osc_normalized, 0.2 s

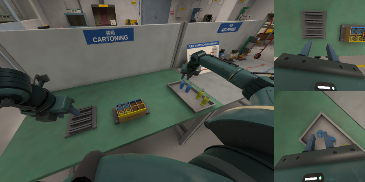R 512 -608 108, 31 -25 -92, -63 -77 0, 29. L 412 136 184, 33 -8 -94, -25 -97 0, 50. Base. Head -23 41. Camera 107 -33 497, 69 -29 -66, -39 -92 0

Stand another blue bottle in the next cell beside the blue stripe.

[-0.001, 0.001, -0.072, -0.003, -0.006, 0.000, 0.47, 0.000, 0.000, 0.000, 0.000, 0.000, 0.000, 0.09, 0.000, 0.000, 0.000, 0.000, 0.000]
